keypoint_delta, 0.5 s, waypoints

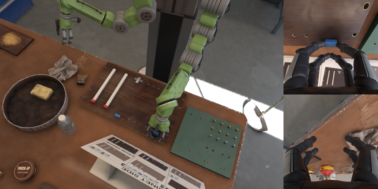R -447 969 942, -30 94 -16, 50 1 -87, 72, tips 18 -44 146, 18 44 146, -18 44 146, -18 -44 146. L 95 1021 348, -12 96 -24, 91 1 -42, 24, tips 18 19 146, 18 -20 146, -18 -6 146, -18 4 146. Base. Camera 1064, 2 87 50, 100 -3 0

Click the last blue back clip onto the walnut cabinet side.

R500500501499500504503500496t500500500i500500500m500500500r500500500 L500506503484498499511499487t500478490i500531485m500531481r500469480 B500500500
